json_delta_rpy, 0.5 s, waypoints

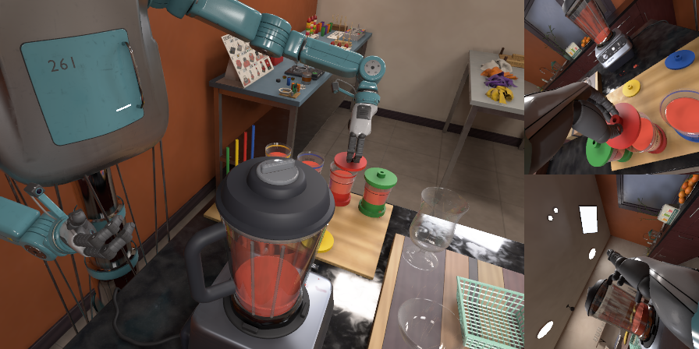R 381 -104 298, 46 73 51, 82 -57 8, 0, tips 65 95 80, 23 80 105, 5 84 111. L 462 492 168, 0 0 -100, -50 87 0, 13, tips 14 -33 123, 21 -62 125, 4 -60 123. Base. Camera 793 -310 651, -51 65 -56, 76 64 5

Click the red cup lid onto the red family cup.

{"right": {"position": {"x": 1.1, "y": -1.4, "z": -0.3}, "rotation": {"roll": 0.1, "pitch": 0.1, "yaw": 0.0}, "thumb": {"thumb_x": -0.6, "thumb_y": 0.2, "thumb_z": -0.1}, "index": {"index_x": 0.0, "index_y": -0.1, "index_z": 0.1}, "middle": {"middle_x": 0.0, "middle_y": 0.6, "middle_z": -0.1}}, "left": {"position": {"x": -17.2, "y": 8.5, "z": -29.8}, "rotation": {"roll": -0.1, "pitch": 0.1, "yaw": -1.0}, "grip": 0.00, "thumb": {"thumb_x": 2.3, "thumb_y": -12.3, "thumb_z": -3.9}, "index": {"index_x": -1.0, "index_y": 12.0, "index_z": -4.0}, "middle": {"middle_x": 0.0, "middle_y": 3.0, "middle_z": -1.0}}, "base": {"forward": -0.1, "left": 0.3, "turn_left": 0.0}}
